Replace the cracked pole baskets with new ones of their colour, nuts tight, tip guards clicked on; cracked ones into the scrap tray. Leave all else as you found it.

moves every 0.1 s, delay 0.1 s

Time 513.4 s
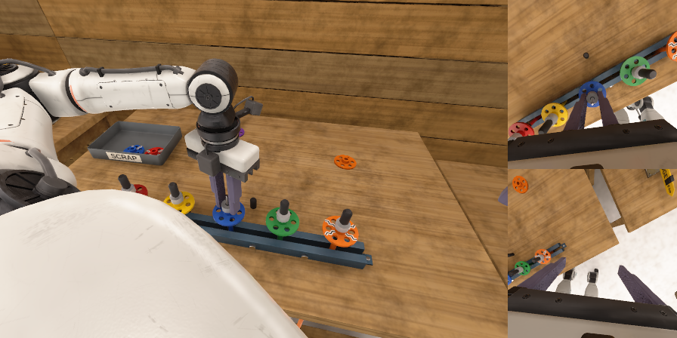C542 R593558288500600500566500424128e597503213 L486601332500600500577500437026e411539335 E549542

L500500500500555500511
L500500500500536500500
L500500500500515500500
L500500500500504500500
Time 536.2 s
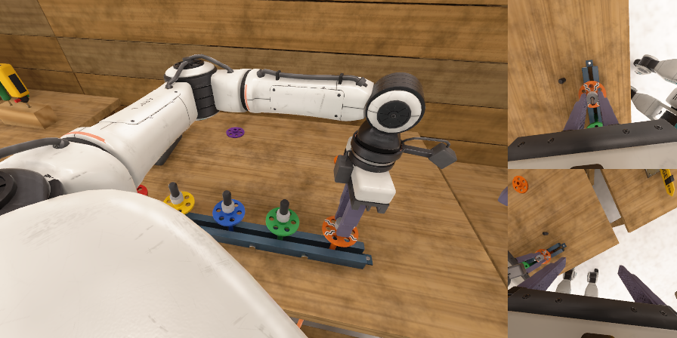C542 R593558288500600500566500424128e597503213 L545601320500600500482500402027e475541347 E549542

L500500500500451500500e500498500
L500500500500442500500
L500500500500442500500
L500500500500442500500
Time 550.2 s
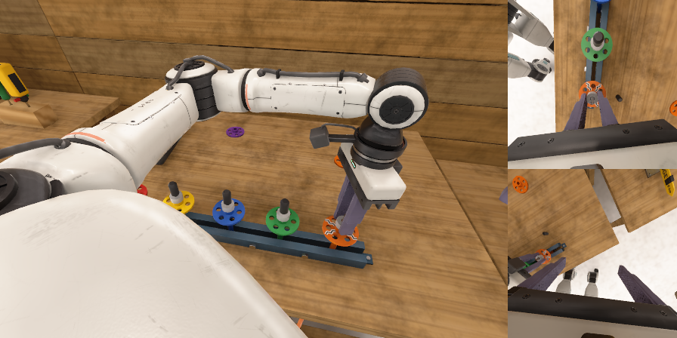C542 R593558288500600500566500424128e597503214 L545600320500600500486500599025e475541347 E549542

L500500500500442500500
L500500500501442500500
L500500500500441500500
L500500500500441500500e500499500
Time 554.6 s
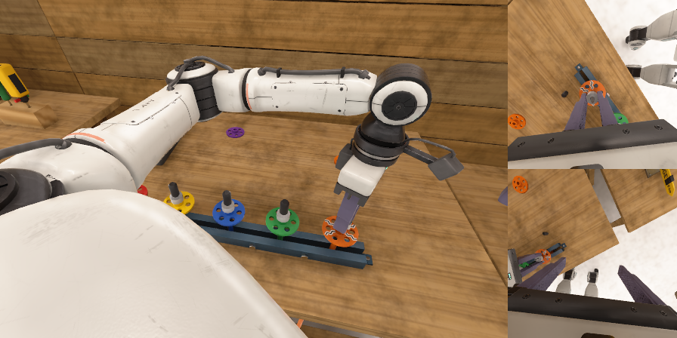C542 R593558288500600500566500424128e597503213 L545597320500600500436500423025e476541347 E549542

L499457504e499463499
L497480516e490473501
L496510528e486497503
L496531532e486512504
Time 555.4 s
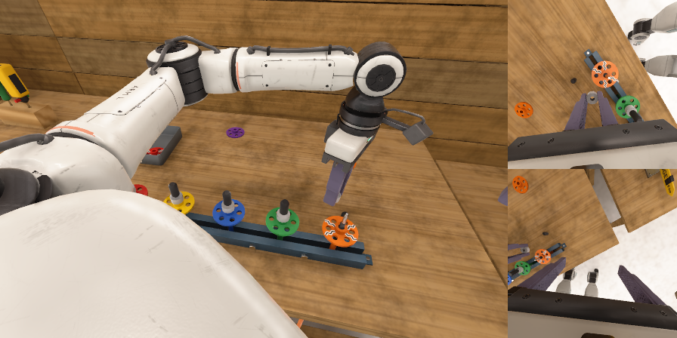C542 R593558288500600500566500424128e597503213 L543596335499600499436499423025e469536349 E549542

L497546521
L498545514
L499542507
L500531502
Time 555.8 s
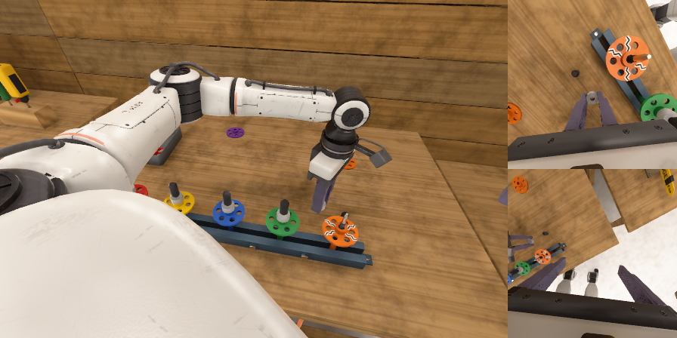C542 R593558288500600500566500424128e597503213 L541616345499600499436499423025e467545349 E549542

L501518500
L500508500
L500502500
hold
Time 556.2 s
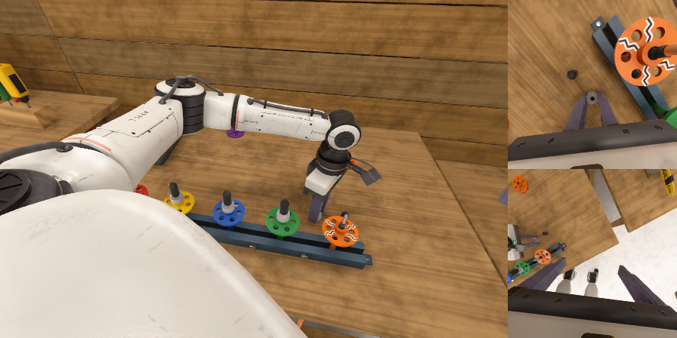C542 R593558288500600500565500424128e597503214 L541628346500600500436500423025e467549348 E549542

hold
L499501500500500500519
hold
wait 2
L500500500
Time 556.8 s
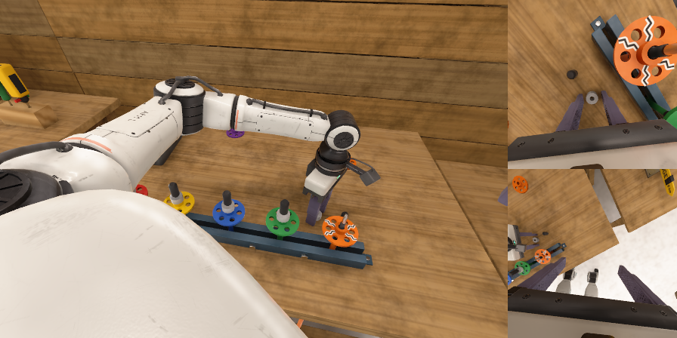C542 R593558288500600500566500424128e597503213 L541628346500600500436500423044e467549348 E549542

hold
L501493500501505499500
L501480500503515498500
L502466496505526496500
L503457489507535495500
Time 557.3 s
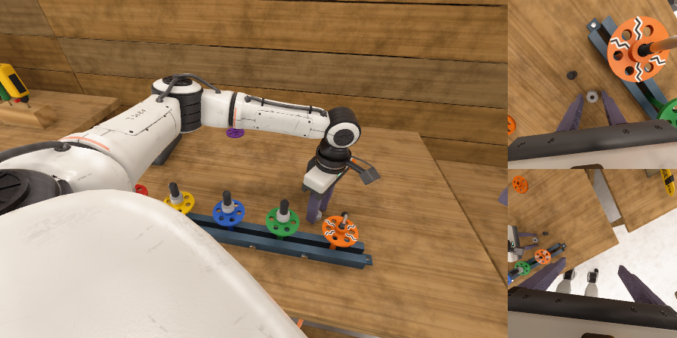C542 R593558288500600500566500424128e597503213 L541626346501600501432501427044e466548348 E549542

L504455482508539496500
L505458474510540497500e496480502
L505462468511539498500e501479501
L505463466511539499500
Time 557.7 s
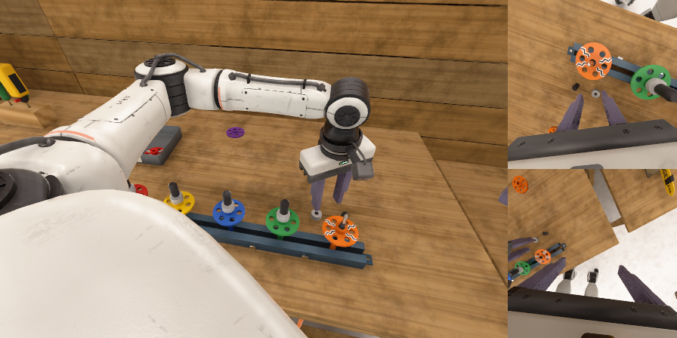C542 R593558288500600500565500424128e597503214 L543607340511599510405513473044e462540349 E549542

L506469467513540499500
L505482470515541500500
L504500477516540502500
L503520488516536502500
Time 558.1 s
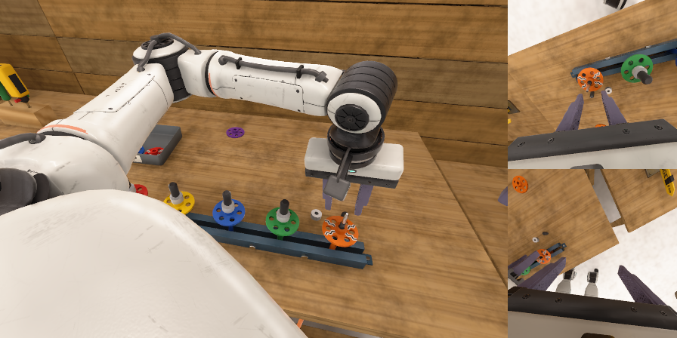C542 R593558288500600500566500424128e597503214 L545593324524595521411513543044e465534349 E549542

L502527496512526501500
L501522499506513501500e500505500
L500512500502504501460e501501500
L500505500500501500460
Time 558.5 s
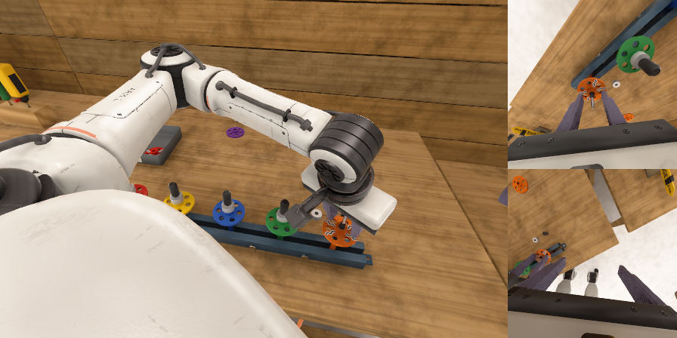C542 R593558288500600500566500424128e597503213 L546601321531591527434500576044e466537349 E549542

L500502500499500500460
L500500500500500500460
L500499500500500500500
hold
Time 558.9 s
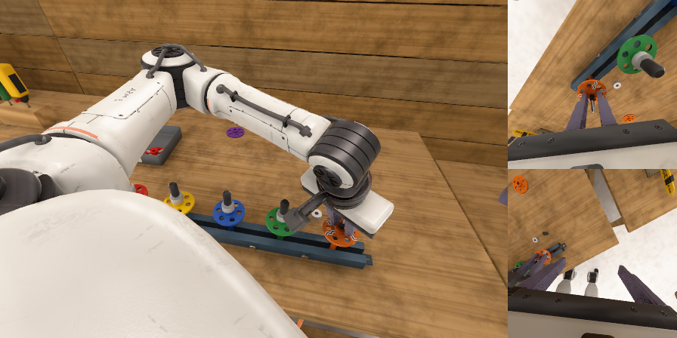C542 R593558288500600500566500424128e597503213 L546603321531591526435500576023e466537349 E549542

L500500500
hold
hold
L500486500500498500500
L500470501500496500500
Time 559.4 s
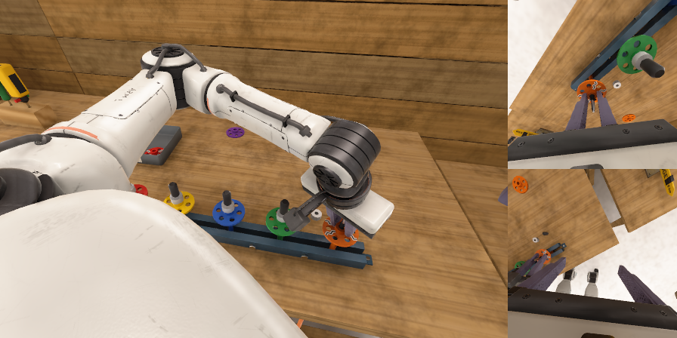C542 R593558288500600500565500424128e597503213 L546603321531591526435500576022e466537349 E549542

L500458500500494500500
L498452501500493500500
L490452508500491500500
L480460516500490500500e483480499
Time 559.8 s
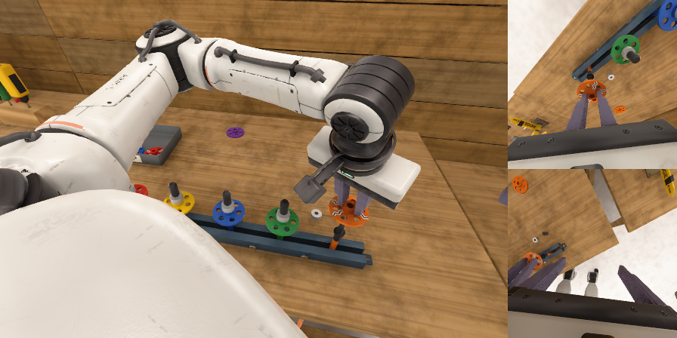C542 R593558288500600500566500424128e597503213 L546586321529591529429500571022e468529349 E549542

L469480524500491500500e466491501
L462499530500492501500e454504502
L458508533500492501500
L458510533500492500500
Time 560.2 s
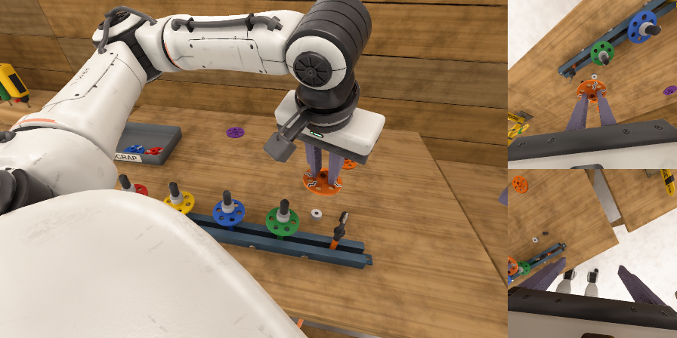C542 R593558288500600500566500424128e597503213 L531576333524591532419500559022e454526349 E549542

L458511533500492500500
L458511533500493501500
L458510533501493501500
L458510532501492501500
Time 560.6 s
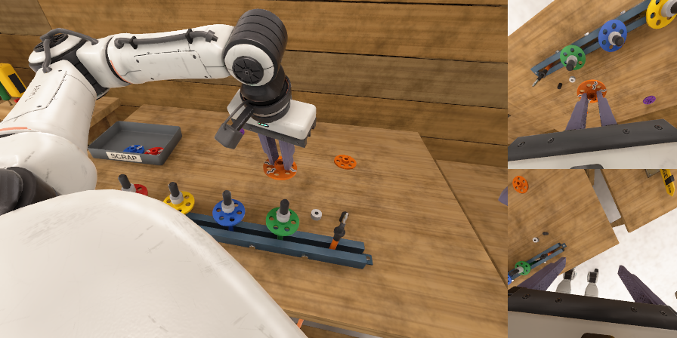C542 R593558288500600500566500424128e597503213 L512581347521591535413501550022e430532345 E549542

L458510532500492500500
L458510533500493500500
L458511532500493500500
L458510532501492501500
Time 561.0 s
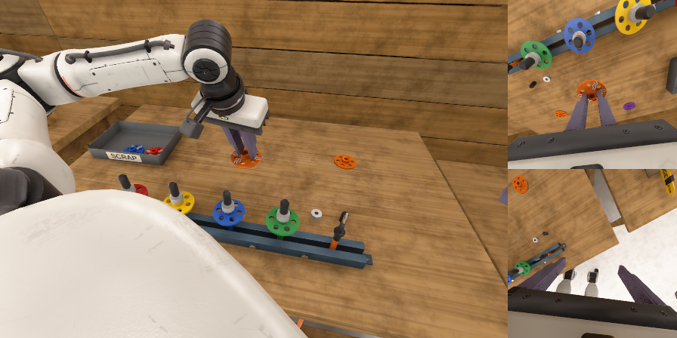C542 R593558288500600500566500424128e597503213 L496585360517591537409501541022e411536335 E549542

L458510532501492501500
Re500500501 L458510533500492500500e479506478
L458510533500493500500
L459510532501493500500
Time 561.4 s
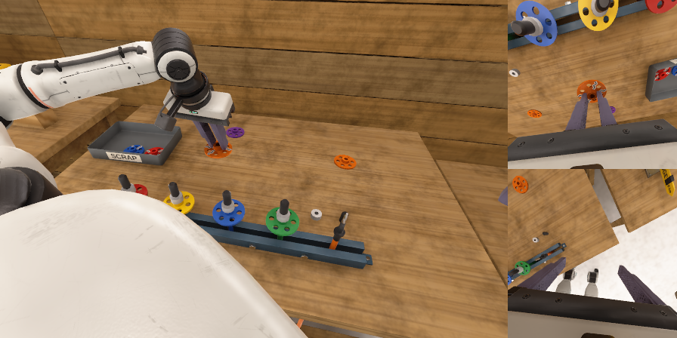C542 R593558288500600500566500424128e597503214 L475590376512591539404501529022e399538324 E549542

L458511532501492501500
L458510532500492500500
L458510532500492500500e494502491
L458510532501493500500e496502494
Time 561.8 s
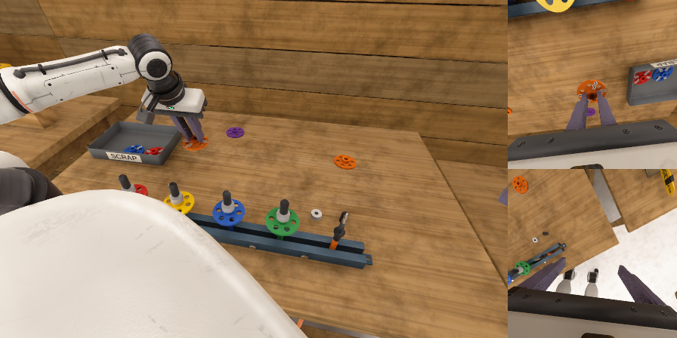C542 R593558288500600500566500424128e597503213 L457595390508592539402500518022e393539317 E549542

L458510532501493501500e499502498
L458510532500492501500
L459510532500492500500
L459510532501493500500
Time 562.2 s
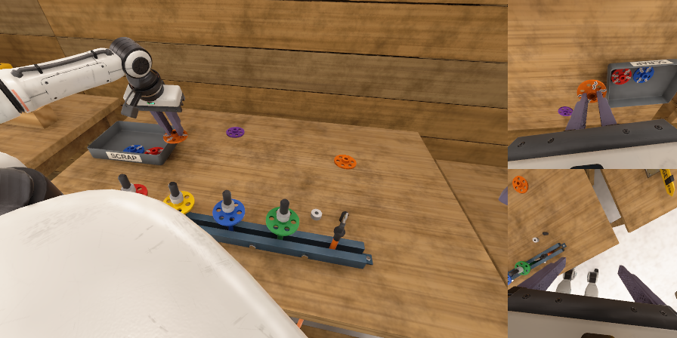C542 R593558288500600500566500424128e597503213 L438599405503592540400500506022e393539316 E549542

L458510532501493500500
L458510532501492500500
L459510532501492501500
L459510533501493501500
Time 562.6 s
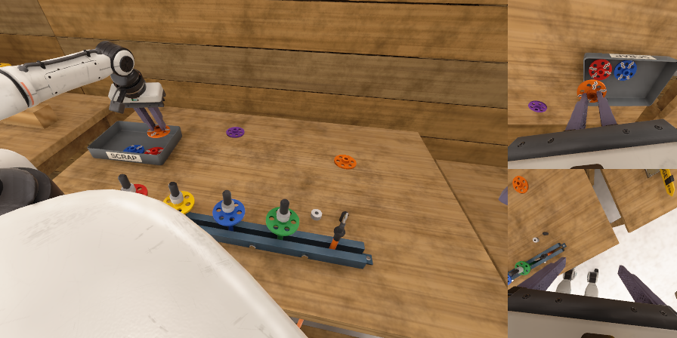C542 R593558288500600500566500424128e597503213 L419604419499592540400501495022e395538320 E549542

L459510533500493501500
L460510531500493500500
L469508525501494500500
L478505518501495501500
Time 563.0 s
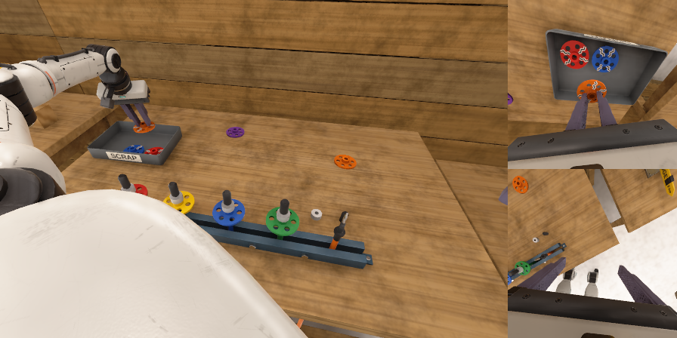C542 R593558288500600500566500424128e597503213 L402608432495592539401501485022e404538330 E549542

L489502510
hold
L500500501
hold
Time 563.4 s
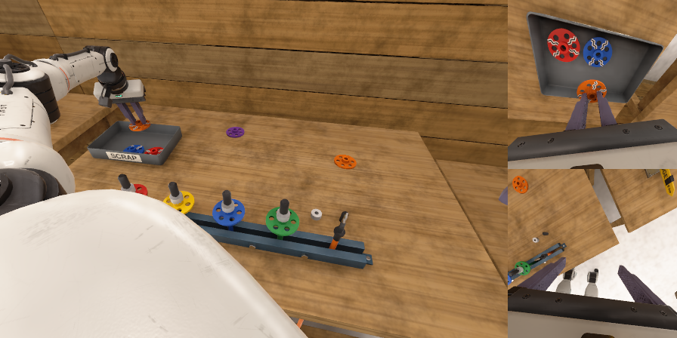C542 R593558288500600500566500424128e597503214 L397609436492591540402500482022e411538335 E549542

hold
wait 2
L501511500
L501522500
L500529500
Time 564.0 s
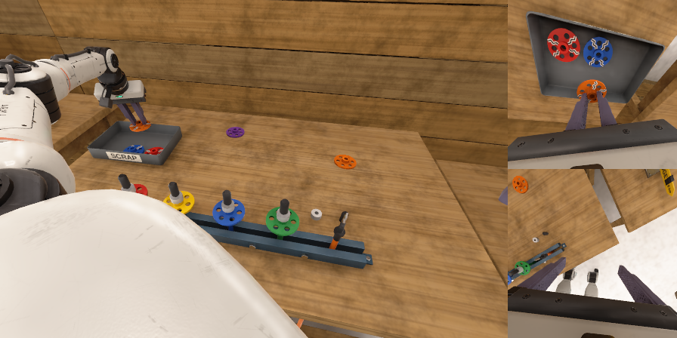C542 R593558288500600500566500424128e597503214 L398611436493591540402500482022e412539335 E549542

L499529500
L499522500
L499514500
hold
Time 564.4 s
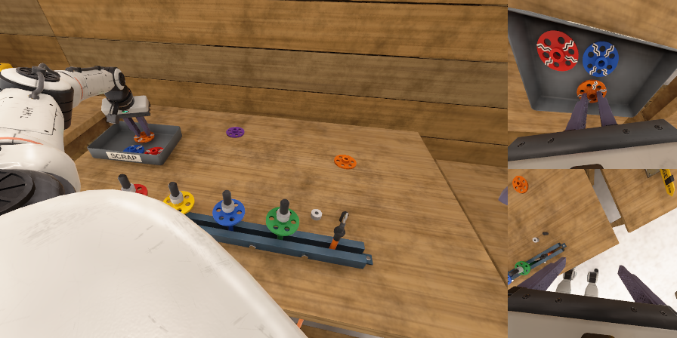C542 R593558288500600500566500424128e597503213 L397623436493591540402500482022e415542338 E549542

L500501500
hold
hold
L500500500500500500522
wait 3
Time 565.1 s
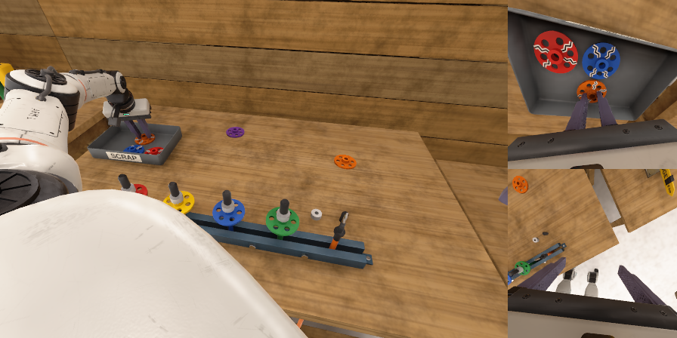C542 R593558288500600500565500424128e597503214 L397624436493591540402500482022e416542338 E549542

hold
hold
L502493499500504501500
L506480499500512504500
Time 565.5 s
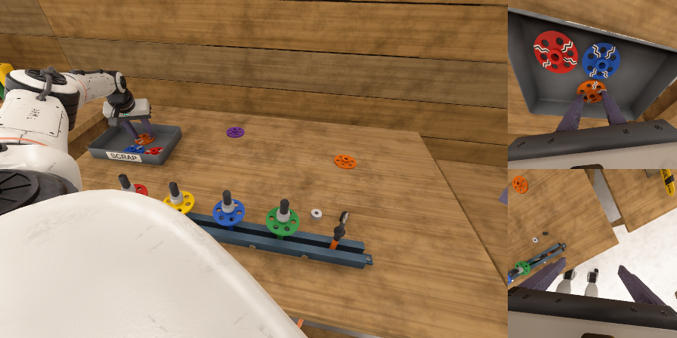C542 R593558288500600500566500424128e597503214 L397624436493591540402500482044e416542338 E549542

L516472497500520507500
L531471494499528510500
L543477493500530511500
L550488492500529511500
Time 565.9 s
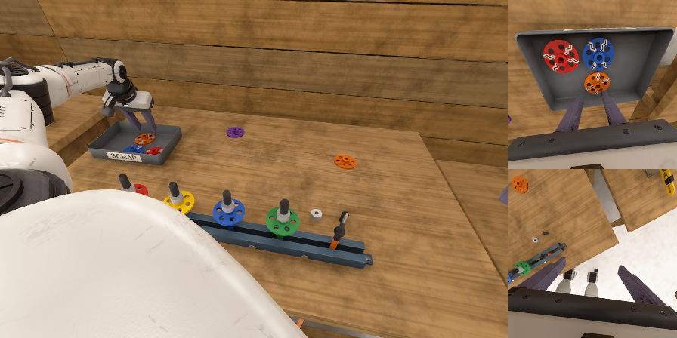C542 R593558288500600500566500424128e597503214 L403615435495591541400492504044e408539333 E549542

L553496491500527510500
L554500491500525509500
L554502490500525509500
L554502490501526510500
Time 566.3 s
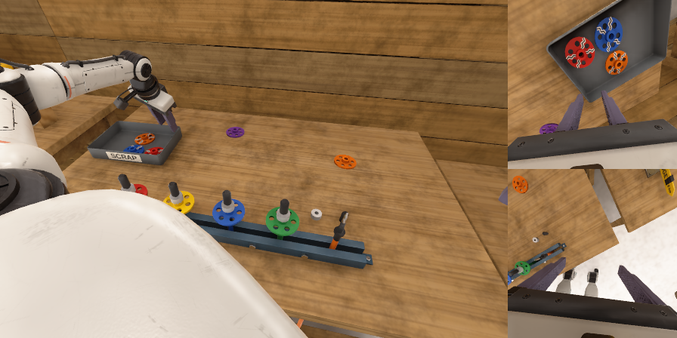C542 R593558288500600500565500424128e597503214 L427610431498590543417475549044e406538331 E549542

L553502491501526510500
L553502491501526510500
L553501490501527511500
L554501490501527511500
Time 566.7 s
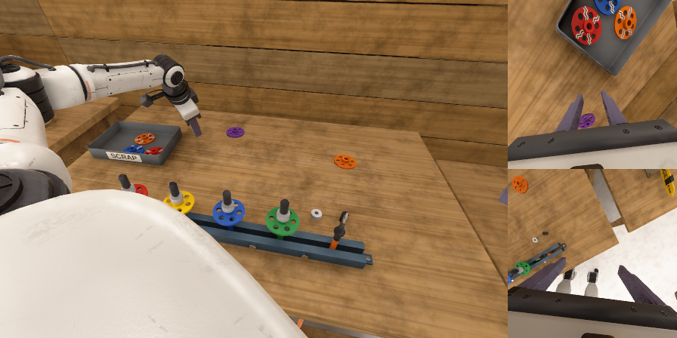C542 R593558288500600500566500424128e597503214 L451611427501589545447463576044e410538334 E549542

L554501491501527511500
L553501491502527512500
L553501491503528512500e523499514
L553501490503528512500
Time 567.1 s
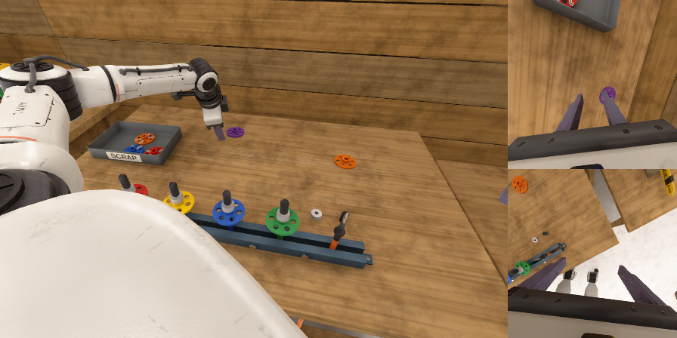C542 R593558288500600500566500424128e597503214 L475612422504589546490455589044e419540340 E549542

L553500491503528512500
L553502490502528512500
L553501491503528512500
L553501491504527512500
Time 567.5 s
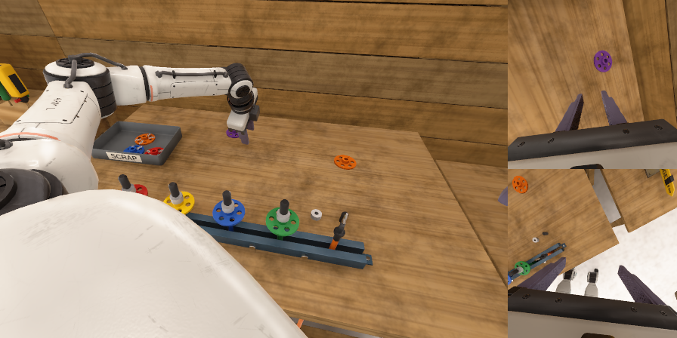C542 R593558288500600500565500424128e597503213 L498612418508588547536454581044e431540345 E549542

L553501490504527513500e539498509
L553501490504527513500e541496507
L554500491504526512500
L553501491504525511500
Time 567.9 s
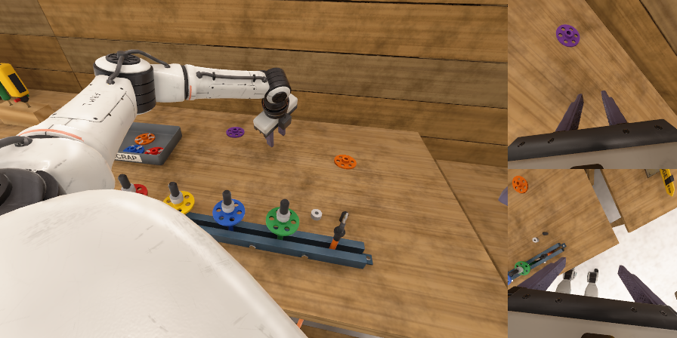C542 R593558288500600500565500424128e597503214 L519612414510587548570460559044e448539349 E549542

L553501490505525511500
L553501490505525511500
L553501491505524511500
L553501491505523511500
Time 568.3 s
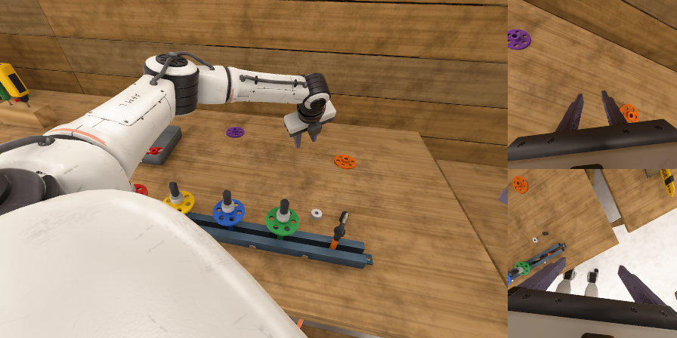C542 R593558288500600500566500424128e597503214 L545613410514586549594474520044e468540349 E549542

L553501490505523511500
L553503491506523511500
L544508492505521510500
L530513494504517507500
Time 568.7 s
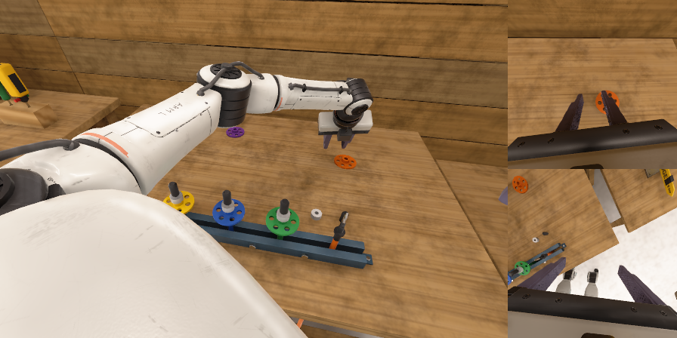C542 R593558288500600500566500424128e597503214 L569614406516585550598491484044e490543342 E549542

L516511498504511504500
L506506500502505502500
L502501501
hold
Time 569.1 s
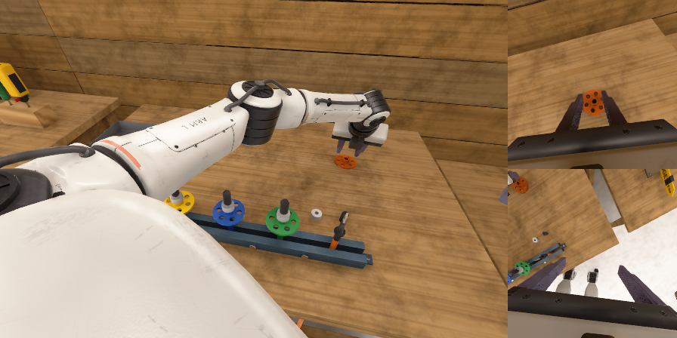C542 R593558288500600500566500424128e597503213 L577618404518584551594500466044e499546336 E549542

hold
hold
L501508499
L501515499
L501516499
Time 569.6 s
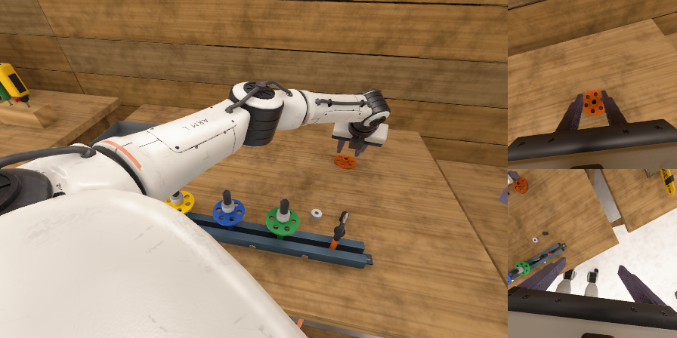C542 R593558288500600500566500424128e597503214 L578619404518584551594500467044e500547336 E549542

L500512500
L500506500
L500502500
hold
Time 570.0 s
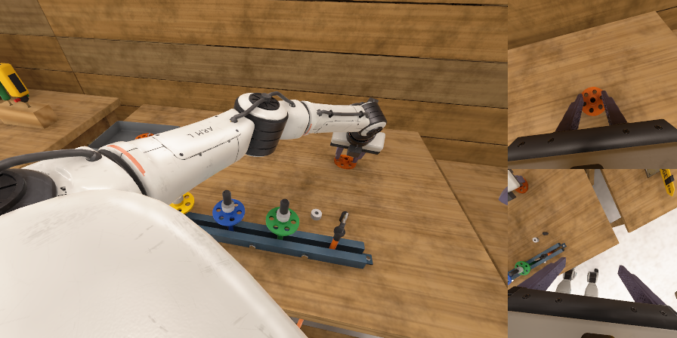C542 R593558288500600500566500424128e597503214 L578625404518584551594500467044e501550334 E549542

L500500500500500500460
L500500500500500500460
L500500500500500500460
hold
L500500500500500500468
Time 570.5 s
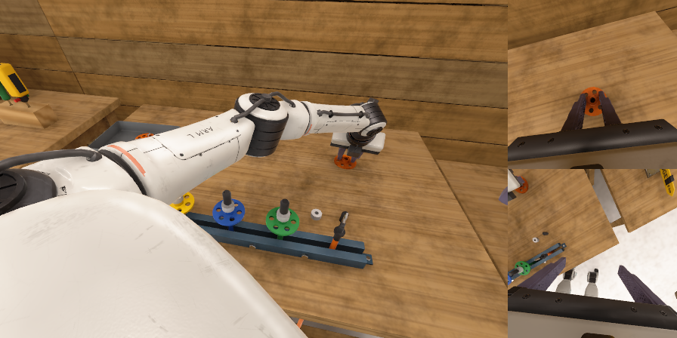C542 R593558288500600500566500424128e597503214 L578625404518584551594500467032e501550334 E549542

hold
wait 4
L500487500e497489504
L500472500
L499459499
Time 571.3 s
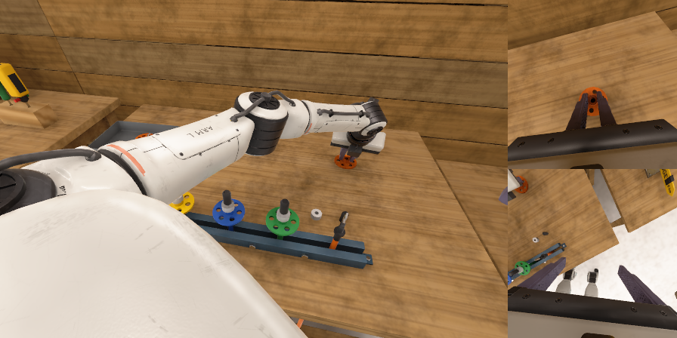C542 R593558288500600500566500424128e597503213 L578623403519584551594500466021e501548335 E549542

L498453496
L496451490
L493455482
L488464471e475474512
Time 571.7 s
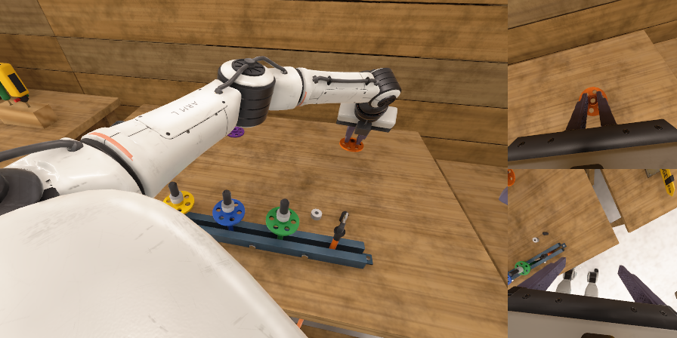C542 R593558288500600500566500424128e597503214 L577603401519584551594500466021e495537339 E549542

L484474462e473477511
L482485456e476482508
L482493453
L481495452
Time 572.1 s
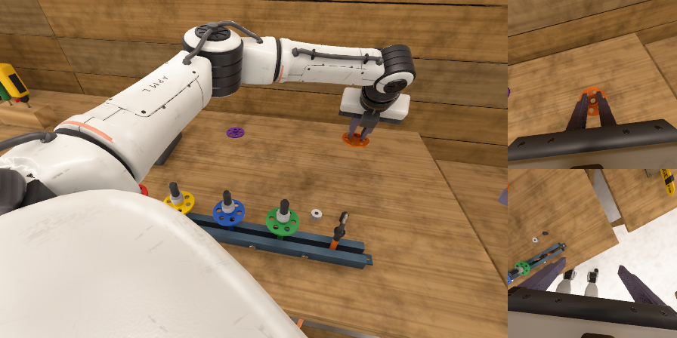C542 R593558288500600500565500424128e597503214 L571590386519583552594499466021e484528344 E549542

L481495452
L481497451
L482497452
L482497452
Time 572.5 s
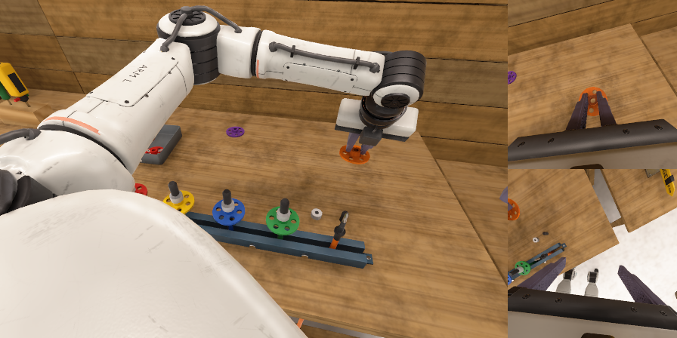C542 R593557288500600500566500424128e597503214 L563588365519583552594499466021e477524346 E549542

L481497452e502492498
L481496451e505491497
L482496451e509493496
L482497452e512493495
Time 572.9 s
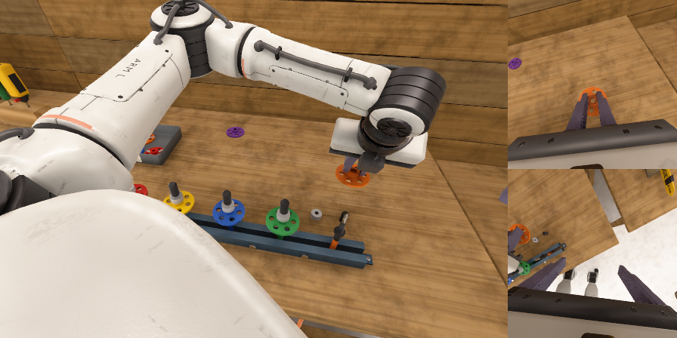C542 R593558288500600500566500424128e597503214 L555586347519583552594499466021e476521345 E549542

L482497454
L486497463
L490499473
L495500485
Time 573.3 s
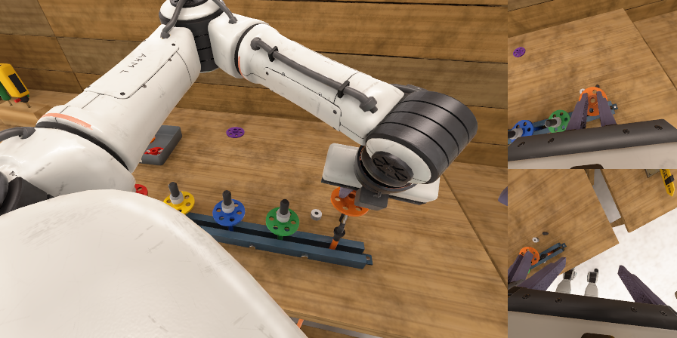C542 R593558288500600500565500424128e597503214 L547584325519583552594499466021e481519343 E549542

hold
hold
hold
hold
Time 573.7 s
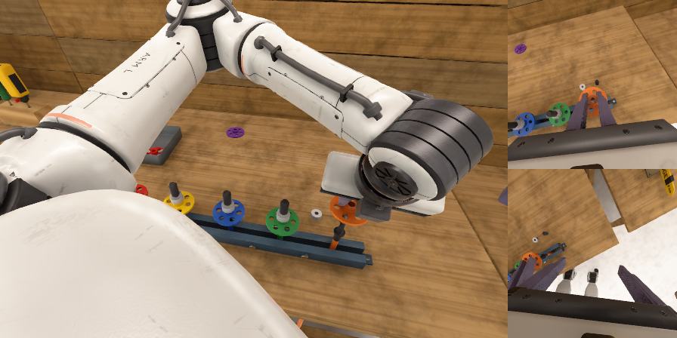C542 R593558288500600500566500424128e597503214 L545584322518584551594500467021e483518342 E549542

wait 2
L500508500
L499516500
L500518500
L500518499
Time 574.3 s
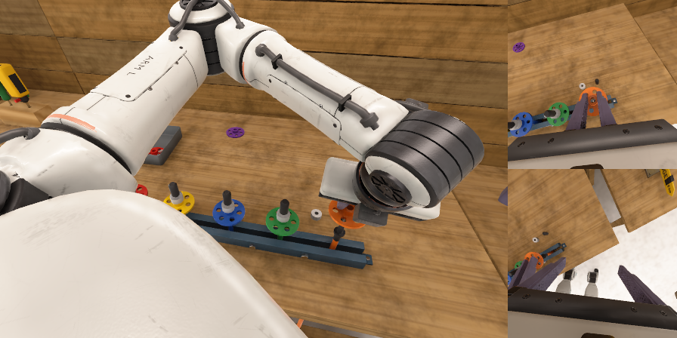C542 R593558288500600500566500424128e597503214 L545587322518584551594500467021e484520343 E549542

L500518499
L500518500
L500518500
L500517500
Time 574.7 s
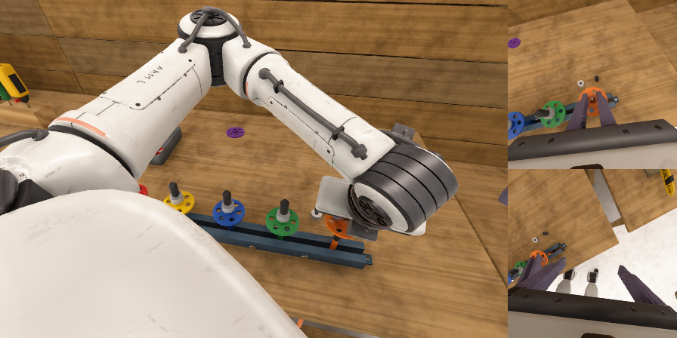C542 R593558288500600500565500424128e597503214 L545595322518584551594500467021e485525343 E549542

L500515500
L500511500
L500506500
L500502500
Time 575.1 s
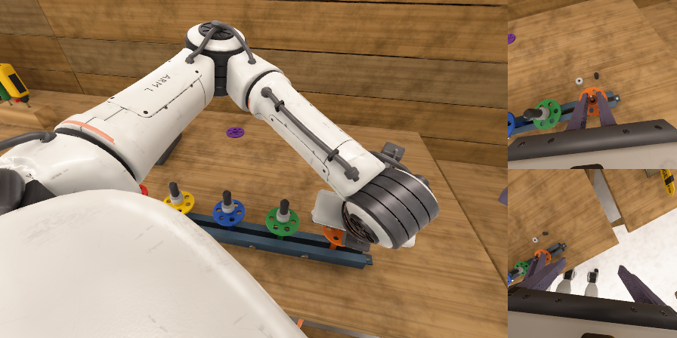C542 R593558288500600500566500424128e597503213 L545602322518584551594500467021e486528343 E549542

hold
hold
L500500500
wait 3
L500500500500500500522
hold
hold
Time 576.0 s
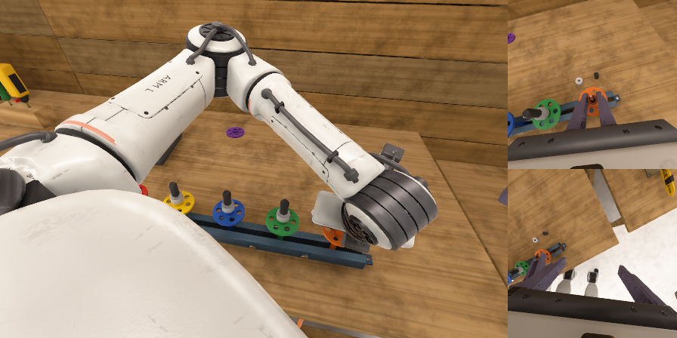C542 R593558288500600500566500424128e597503214 L545602322518584551594500467021e486528343 E549542

hold
hold
hold
L500498501498497499500
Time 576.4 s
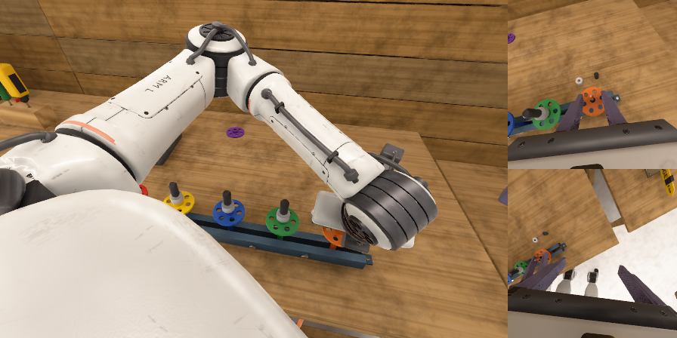C542 R593558288500600500566500424128e597503214 L545602322518584551594500467043e486528343 E549542

L499491504493489495500
L498488510488480492500
L497492520484470489500
L496499529481462488500
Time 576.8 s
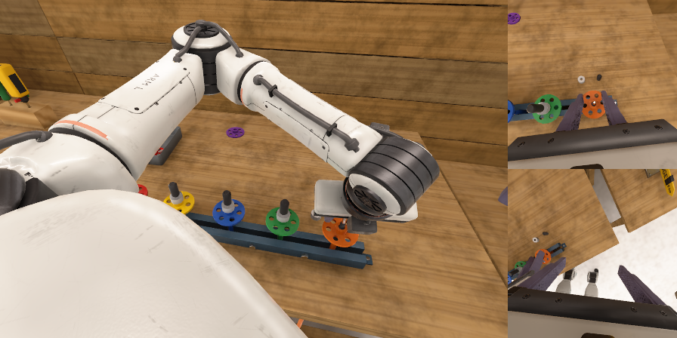C542 R593558288500600500566500424128e597503214 L545598325515589544599488489043e481528345 E549542

L495507536480458489500
L495515536481456490500
L495522531482455493500e483514503
L496528524483454496500e493514501
